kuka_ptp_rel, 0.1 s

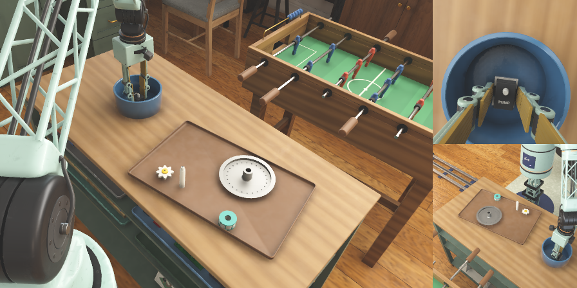R joints -43 63 83 0 34 135, 691 609 45, 0 0 -100, -100 4 0, 47. Torso joints 227. Camera -12 -365 932, 57 45 -69, 68 -73 8

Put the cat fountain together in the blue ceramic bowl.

GRIP(49.0)
